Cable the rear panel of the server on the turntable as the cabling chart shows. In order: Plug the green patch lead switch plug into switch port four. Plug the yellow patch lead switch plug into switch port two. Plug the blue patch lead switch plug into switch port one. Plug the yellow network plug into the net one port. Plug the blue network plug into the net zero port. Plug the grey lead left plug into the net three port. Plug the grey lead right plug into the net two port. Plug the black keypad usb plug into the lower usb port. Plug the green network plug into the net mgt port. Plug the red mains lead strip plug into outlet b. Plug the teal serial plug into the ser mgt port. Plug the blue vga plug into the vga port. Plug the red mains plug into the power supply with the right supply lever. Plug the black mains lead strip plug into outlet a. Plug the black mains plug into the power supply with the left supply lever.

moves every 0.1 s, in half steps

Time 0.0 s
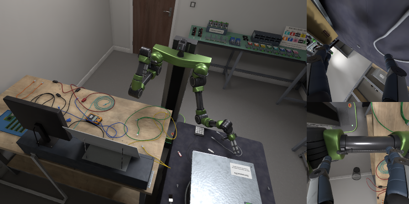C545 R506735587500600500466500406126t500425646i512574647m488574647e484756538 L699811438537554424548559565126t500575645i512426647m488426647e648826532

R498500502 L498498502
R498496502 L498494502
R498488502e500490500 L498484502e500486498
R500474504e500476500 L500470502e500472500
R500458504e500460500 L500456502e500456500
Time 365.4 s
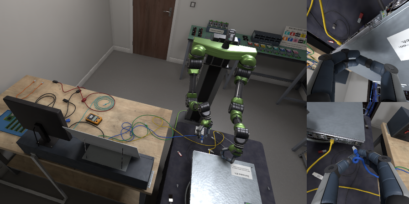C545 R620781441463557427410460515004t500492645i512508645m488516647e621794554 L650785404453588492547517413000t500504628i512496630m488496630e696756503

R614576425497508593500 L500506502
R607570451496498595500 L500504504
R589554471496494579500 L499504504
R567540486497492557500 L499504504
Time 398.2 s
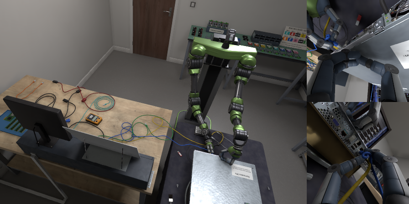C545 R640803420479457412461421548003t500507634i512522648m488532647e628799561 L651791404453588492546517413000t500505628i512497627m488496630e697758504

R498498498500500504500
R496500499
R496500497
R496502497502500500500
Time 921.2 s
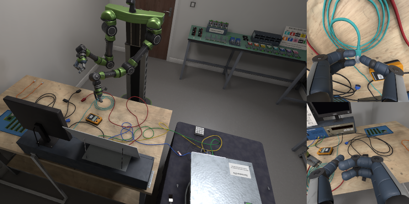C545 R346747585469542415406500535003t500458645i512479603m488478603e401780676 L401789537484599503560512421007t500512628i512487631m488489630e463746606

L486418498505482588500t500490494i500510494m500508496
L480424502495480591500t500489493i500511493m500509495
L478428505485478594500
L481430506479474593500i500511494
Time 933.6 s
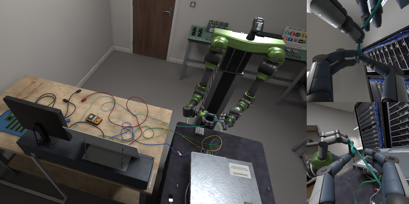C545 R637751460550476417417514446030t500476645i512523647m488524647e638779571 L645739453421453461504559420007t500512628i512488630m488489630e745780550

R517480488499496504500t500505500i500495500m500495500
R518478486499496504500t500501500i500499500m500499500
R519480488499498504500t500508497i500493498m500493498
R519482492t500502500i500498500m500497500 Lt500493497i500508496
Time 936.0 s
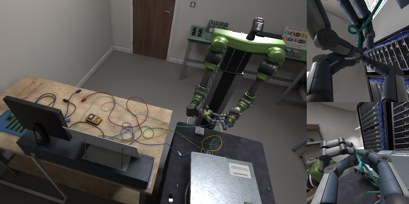C545 R643744456552476418418511444006t500489646i512508645m488516646e637778567 L645739453421453461504559420007t500513629i512488630m488489630e745780550

Rt500507498i500484491
Rt500509496i500480489
Rt500512494i500480488
Rt500514493i500480488
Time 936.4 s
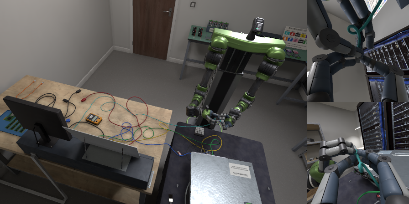C545 R643744456552476418418511444004t500490646i512507645m488516646e637778567 L645739453421453461504560420007t500513629i512488630m488489630e745780550

Rt500516492
Rt500517491
hold
hold
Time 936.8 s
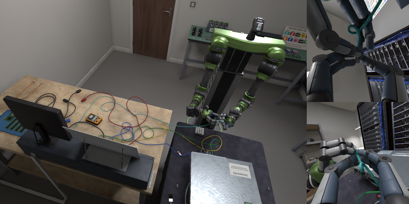C545 R643744456552476418418511444003t500491645i512508644m488516646e637778567 L645739453421453461504560420007t500513629i512488630m488489630e745780550

Lt500496498i500504498m500503499
Lt500501500i500501500m500501500
Lt500502500i500499500m500499500
Lt500503500i500497500m500497500
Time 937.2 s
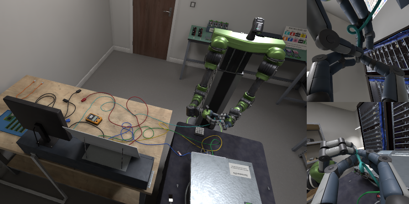C545 R643744456552476418418511444003t500492645i512508644m488516646e637778567 L645739453421453461504560420010t500515629i512487631m488488630e745780550

Lt500503500i500496500m500496500
Lt500506500i500493500m500492500
Lt500506500
hold
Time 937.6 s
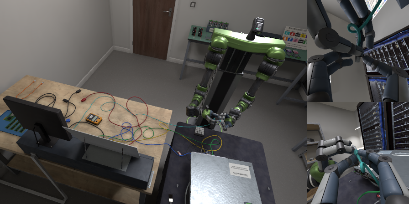C545 R643744456552476418418511444003t500492644i512508644m488516646e637778567 L645739453421453461504559420022t500520629i512481631m488481630e745780550

hold
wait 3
L504500503
L511504507
L522510511
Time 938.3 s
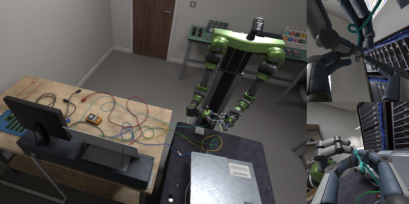C545 R643744456552476418418511444003t500492644i512508644m488516646e637778567 L645739453421453461504560420026t500522629i512479631m488480630e745780550

L532516516
L547526524
L567538534
L582546542
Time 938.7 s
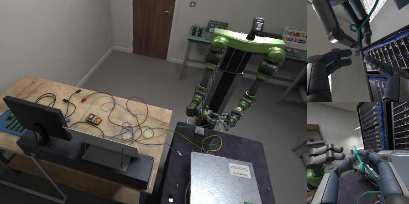C545 R643744456552476418418511444003t500492644i512508644m488516646e637778567 L650742455421453461504560420026t500522629i512479631m488480630e750780555

L590552545
L578544541
L552528526
L526512513
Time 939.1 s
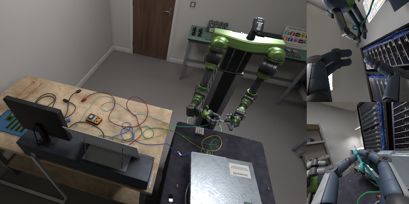C545 R643744456552476418418511444003t500492644i512508644m488516646e637778567 L663749462421453461504560420026t500522629i512479631m488480630e759780566

hold
hold
hold
hold
hold
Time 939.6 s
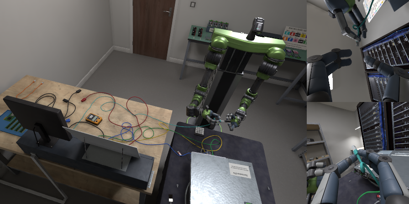C545 R643744456552476418418511444003t500492644i512508644m488516646e637778567 L665750462421453461504559420026t500522629i512479631m488480630e759780567

hold
L499500504
hold
hold
hold
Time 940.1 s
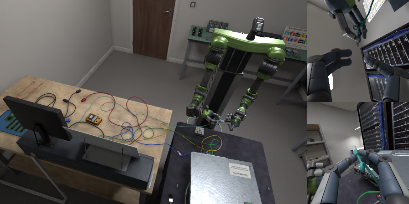C545 R643744456552476418418511444003t500492644i512508644m488516646e637778567 L665751463421453461504559420026t500522629i512479631m488480630e759780567

hold
R501502490506506501500 L498508480505498489500t500495500i500505500m500505500
R501508478515512504500 L494518452511494476500
R499518462525526509500 L489534415521492459500t500495500i500505500m500505500
R496528452532538514500 L486544387532494448500t500495500i500505500m500505500
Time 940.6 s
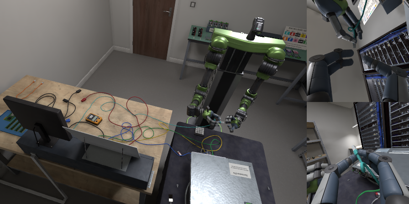C545 R643746453548483414415513450003t500492644i512508644m488516646e638778567 L663753457418463457512562423016t500517629i512483631m488484630e756781563

R488538453535548522500 L484552371545502442500t500495500i500505500m500505500
R481546462534554530500 L480552369554508447500t500495500i500505500m500505500
R477554475529554541500 L475546376559516454500t500495500i500505500m500505500
R476562487526552551500 L468538385560518464500t500495500i500505500m500505500
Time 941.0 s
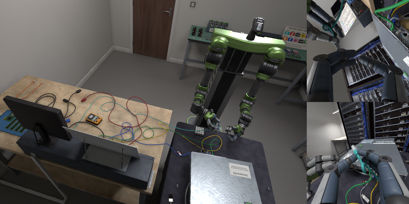C545 R640753446524505403403506476003t500492644i512508644m488516646e641779571 L660763436411499454530574440005t500511629i512489631m488490631e745779543

R479570495526544561500 L462530390557520471500t500495500i500505500m500505500
R485576496527538569500 L455530395551518474500t500495500i500505500m500505500
R493576491527530573500 L452532401545514470500t500497499i500503499m500502499
R502574486529524573500 L449538412536512465500t500493495i500506496m500506496
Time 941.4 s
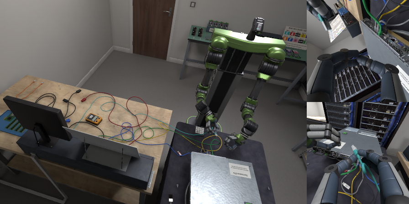C545 R637766444498522403404474496003t500492644i512508644m488516646e644780575 L653769418409524467537584460000t500506629i512494631m488495631e734768518

R511564476531520571500 L450542426529510458500t500489491i500509494m500509494
R522554467531516571500 L454548439520512453500t500490493m500508496
R535536457529516569500 L462552454513514444500t500496498i500504499m500504499
R546518450524516568500 L470552467506518435500t500500501i500500501m500500501
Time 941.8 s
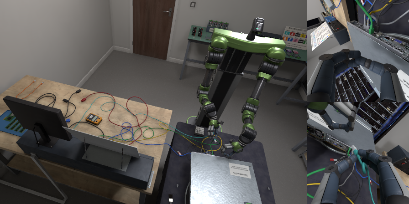C545 R639776439478533408420440498003t500492644i512508644m488516646e646779570 L646778407416549477554578468000t500503627i512497629m488497629e723753501

R558504446520518564500 L478546483501524427500t500502502i500499501m500499501
R562498448513518559500 L487538494497526426500
R553516455508516545500 L496528502496522438500
R536540463504510530500 L501518506497516456500
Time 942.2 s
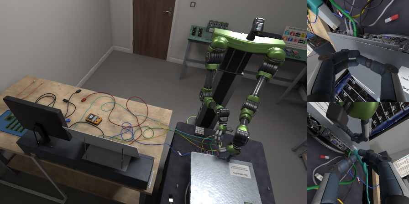C545 R647777430459530414443418498003t500492644i512508644m488516646e651776559 L643786405437577487574554459000t500505628i512496630m488496630e712737493

R515568472500506516500 L503508508
R500584480 L503502506499504488500t500499500i500501500m500501500
R490582487
R489570493500500500500 L502500502
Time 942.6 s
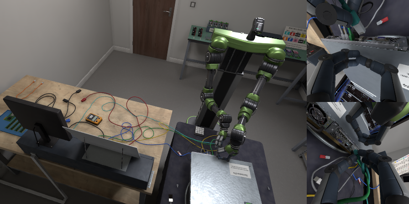C545 R648789426455527415449414499003t500492644i512508644m488516646e652776557 L644787406445583489578545456000t500504629i512496630m488496630e709733492

R492546497 L500512502
L500522502
L502530504
L502528504
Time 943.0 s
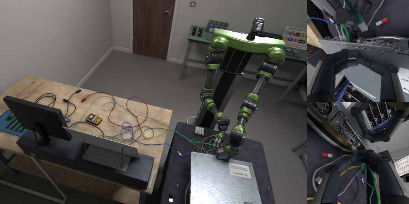C545 R647795426455528415449414499003t500492644i512508644m488516646e651776558 L643790405445583489578545456000t500504629i512496630m488496630e708732492

L502522504
hold
Lt500498498i500503500m500503498
Lt500493495i500507498m500506496
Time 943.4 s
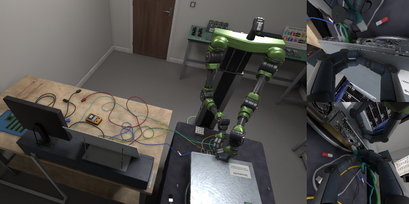C545 R647795426455528415449414499003t500492644i512508644m488516646e651776558 L643791405445583488578545456000t500504628i512495628m488496630e708731491

Lt500489492i500511496m500510494
hold
Lt500492494
Lt500493495i500508499m500507496
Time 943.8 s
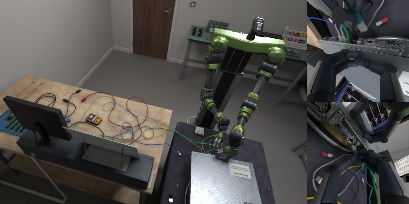C545 R647795426455528415449414499003t500492644i512508644m488516646e651776558 L643791405445583489578545456000t500501626i512497626m488498629e708731491

R500500498 Lt500493496
hold
Lt500494496
Lt500497498i500505501m500504498
Lt500501500i500502503m500501500
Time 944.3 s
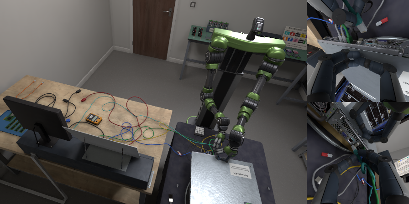C545 R647795426455528415449414499003t500492644i512508644m488516646e651776558 L643791405445583489578545456000t500501626i512497626m488498629e708731491

Lt500503502i500499504m500498501
Lm500499500
hold
R502500498 Lt500497498i500503502m500504498
R501502494 Lt500492494i500507499m500508495
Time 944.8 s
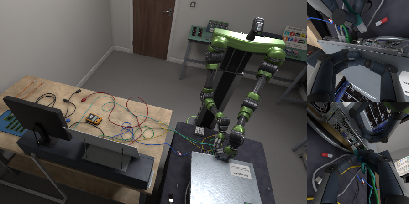C545 R647795425455528415449414499003t500492644i512508644m488516646e651776558 L643791405445583489578545456000t500503627i512496627m488497630e708731491

R503504490500502500500 Lt500491493i500509498m500509494
R502506488 Lm500508495
R502506486 L504514503t500492495
R502506486500502502500
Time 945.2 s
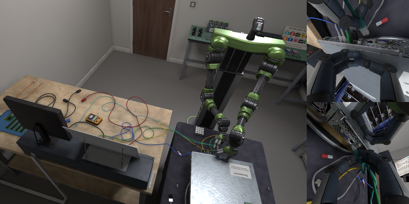C545 R647796423454528416449414500003t500492644i512508644m488516646e652775556 L643791405445583489578545456000t500501625i512497626m488498629e708731491

R502506486
R502506486
R502506486500502500500 Lt500495496i500507500m500506496
R502506486 Lt500498499i500504502m500503498
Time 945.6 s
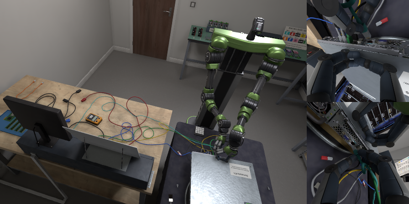C545 R647797421453527416450414500003t500492644i512508644m488516646e652774554 L643791405445583489578545456000t500501625i512497626m488498629e708731491

R502504488500502500500 Lt500502501i500501503m500499500
Lt500504502i500499504m500498501
R501502496 Li500499504
Li500499504
Lt500500501i500501504m500501500
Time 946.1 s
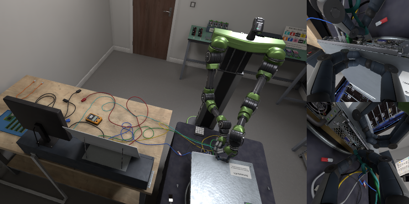C545 R648797420452527416450414500003t500492644i512508644m488516646e653774552 L643791405445583489578545456000t500503626i512496626m488496630e708731491

Lt500495497i500504501m500505497
Lt500491494i500508499m500508495
Lt500491494m500508495
Li500508499
R502500500500502498500
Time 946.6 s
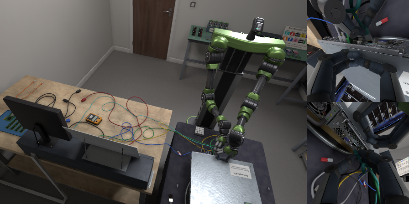C545 R648797420452527416450414500003t500492644i512508644m488516646e653774552 L643791405445583489578545456000t500501625i512497626m488498629e708731491

R504500500499506494500 Li500508499m500508495
R504500498497508492500
R503500496
Lt500494496i500507500m500506496
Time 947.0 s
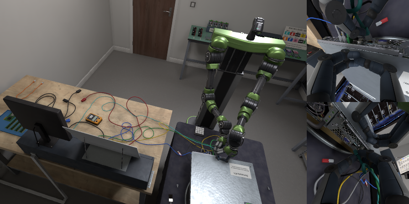C545 R648797420451528418447415503003t500492644i512508644m488516646e653774551 L643791405445583489578545456000t500501625i512497626m488499629e708731491

R501500496 Lt500498499i500504502m500503498
Lt500502502i500501504m500499501
Lt500504502i500499504m500498501
hold
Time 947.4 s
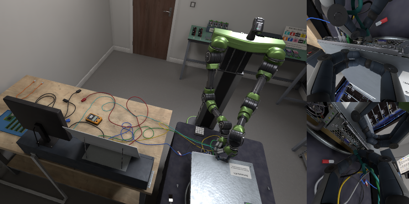C545 R648797419450528418447416503003t500492644i512508644m488516646e653773551 L643791405446583489578545456000t500503627i512496626m488497630e708731491

Lt500503501i500499504m500499500
Lt500500501i500500503m500500499
Lt500495497i500504501m500504497
Lt500491494i500508499m500508495
Lm500508495
Lt500493495
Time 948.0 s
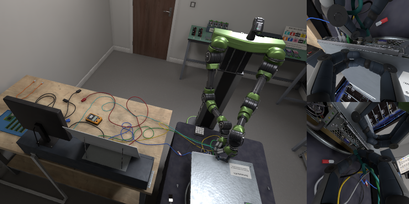C545 R648797419450528418447416503003t500492644i512508644m488516646e653773551 L643791405445583489578545456000t500501625i512497626m488498629e708731491

hold
Lt500493496i500508500m500507496
R500498500
R498498500
Lt500495497i500506501m500505497
R498498500 Lt500499499i500503502m500502498
R498498500 Lt500503502i500500504m500499500
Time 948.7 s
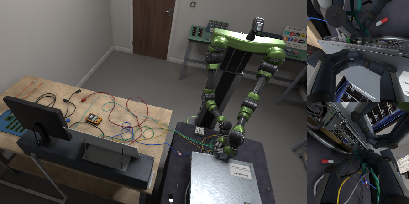C545 R648797419450528418447416503003t500492644i512508644m488516646e653773551 L643791405446583489578545456000t500501626i512497626m488498630e708731491

Lt500504502i500498504m500498500
R498498500 Lm500498501
Lm500499500
Lt500500501i500501503m500501499
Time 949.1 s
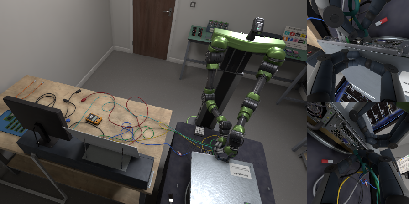C545 R648797419451528418447416503003t500492644i512508644m488516646e653773551 L643791405445583489578545456000t500503626i512496626m488496630e708731491

Lt500496497i500505501m500505497
Lt500491494i500508499m500508495
Lm500508495
Li500508499
hold
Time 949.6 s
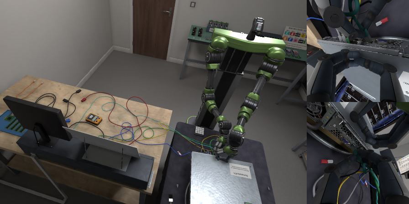C545 R647797419451528418447416503003t500492644i512508644m488515646e653773551 L643791405445583489578545456000t500500625i512497626m488498629e708731491

Lt500493496i500508499m500508495
hold
R502500500500504500500
R502500500496512502500 Lt500496497i500506501m500505497
R506500497495522505500 Lt500500499i500503502m500502498
R508500497495532507500 Lt500503502i500500504m500499500
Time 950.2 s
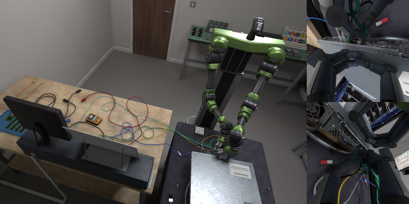C545 R648797419445526421448415508003t500492644i512508644m488515646e654773550 L643791405445583489578545456000t500502626i512497626m488498630e708731491

R512500497497538508500 Lt500504502i500499504m500498501
R512500497497538508500t500501501i500490496 Lt500503502
R512500497497536506500i500484493 Li500499504m500499500
R510500497495530505500t500502501i500481491 Lt500500501i500501503m500500499
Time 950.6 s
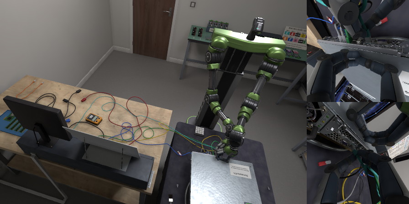C545 R649797419429522433454413519005t500489646i512506644m488516646e658770544 L643791405445583489578545456000t500503626i512496626m488497630e708731491

R508502497495522505500t500506499i500480489 Lt500496497i500505501m500504497
R506502497494514503500t500510497i500480488 Lt500491494i500508499m500508495
R504502498494508503500t500514494i500480488 Li500508499m500508495
R502500498 Li500508499
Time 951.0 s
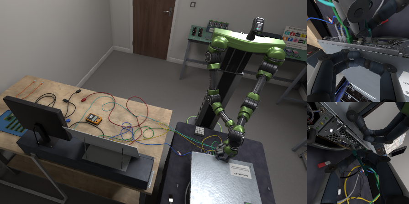C545 R650797419423519439458413526004t500489647i512505644m488516646e661767541 L643791405445583489578545456000t500501625i512497626m488498629e708731491

hold
Lt500493496m500507495
Rt500506497i500492496
Rt500508495i500488493 Lt500494496i500506500m500506496
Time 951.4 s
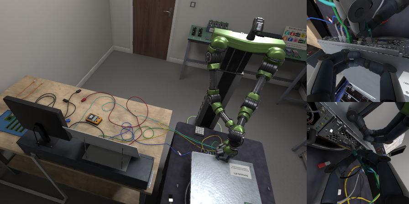C545 R650797419423519439458413526005t500489646i512506644m488516646e661767540 L643791405445583489578545456000t500500625i512497626m488498629e708731491

Rt500511493i500484490 Lt500499499i500503502m500502498
Rt500514492i500480488 Lt500503502i500500504m500499500
Rt500516492 Lt500504503i500499505m500498501
R500500500496500500500t500519492i500480488 Lt500504502i500498504
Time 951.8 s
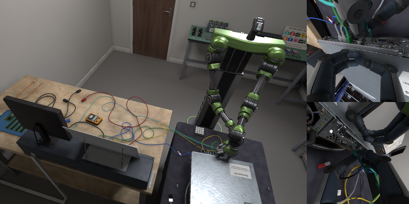C545 R650797419423519439458413526004t500490645i512506643m488516646e661767540 L643791405446583489578545456000t500503626i512496626m488497630e708731491

R500502500488498501500
R500504502480498500500 Lm500499500
R500504502476498499500 Lt500498499i500502502m500502498
R500504502478500501500 Lt500494496i500506501m500506496
